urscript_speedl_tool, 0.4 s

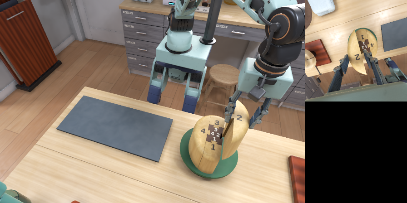R 254 442 336, -1 100 -1, -94 0 34, 54. Base. Camera 715, 0 74 67, 100 0 0

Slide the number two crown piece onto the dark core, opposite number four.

speedl(in_tool([-0.004, -0.003, 0.016, 0.00, 0.00, 0.02]), a=5)
rq_move(173)
set_base([0.000, 0.000, 0.000])
